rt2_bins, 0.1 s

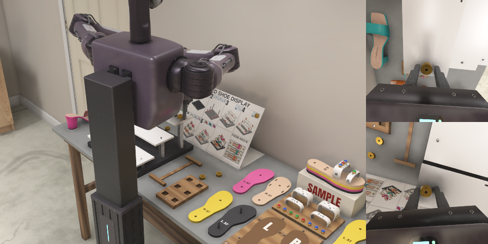R 425 123 201, 1 0 -100, -20 98 -1, 35. L 471 438 201, 1 0 -100, -99 13 -1, 35. Base. Camera -952 -948 1106, 70 53 -48, 61 -79 1

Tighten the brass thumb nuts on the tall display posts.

0 128 128 127 129 129 133 162 128 127 128 128 128 135 158 128 128 128
